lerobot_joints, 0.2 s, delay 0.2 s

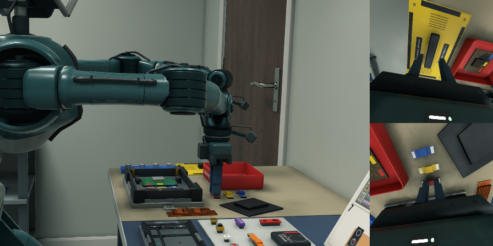R joints 91 15 -101 82 -87 80 -114, 490 -32 19, 0 -1 -100, 0 -100 1, 15. L joints 92 38 -96 71 94 -87 33, 566 260 62, -1 0 -100, 1 -100 0, 41. Torso joints 286. Base. Camera 160 -1318 371, 19 97 -14, 98 -19 3
{"right_j1.pos": 91.1, "right_j2.pos": 15.3, "right_j3.pos": -101.3, "right_j4.pos": 81.9, "right_j5.pos": -87.4, "right_j6.pos": 79.9, "right_j7.pos": -113.9, "right_grip.pos": 13, "left_j1.pos": 92.5, "left_j2.pos": 38.2, "left_j3.pos": -96.4, "left_j4.pos": 71.3, "left_j5.pos": 93.7, "left_j6.pos": -86.6, "left_j7.pos": 33.4, "left_grip.pos": 37, "t1.pos": 285.7, "forward.pos": 0.0, "left.pos": 0.0, "turn_left.pos": 0.0}

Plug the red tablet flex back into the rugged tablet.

{"right_j1.pos": 95.5, "right_j2.pos": 16.6, "right_j3.pos": -98.5, "right_j4.pos": 86.7, "right_j5.pos": -84.4, "right_j6.pos": 84.0, "right_j7.pos": -110.9, "right_grip.pos": 6, "left_j1.pos": 92.5, "left_j2.pos": 38.3, "left_j3.pos": -96.4, "left_j4.pos": 71.3, "left_j5.pos": 93.7, "left_j6.pos": -86.6, "left_j7.pos": 33.4, "left_grip.pos": 37, "t1.pos": 285.6, "forward.pos": 0.0, "left.pos": 0.0, "turn_left.pos": 0.0}
